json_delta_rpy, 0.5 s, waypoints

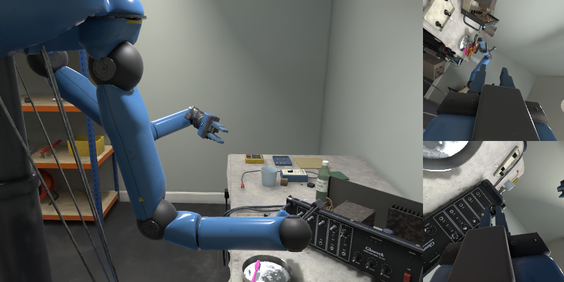R 478 -408 884, 73 55 -41, -33 80 50, 13. L 606 2 1038, -17 -97 -17, 27 -21 94, 34. Base. Camera -277 -909 1393, 65 71 -28, 74 -67 0

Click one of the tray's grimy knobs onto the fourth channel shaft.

{"right": {"position": {"x": 27.3, "y": -83.1, "z": -11.1}, "rotation": {"roll": 22.1, "pitch": 3.4, "yaw": -25.8}, "grip": 0.00}, "left": {"position": {"x": -0.2, "y": 0.0, "z": -0.1}}}
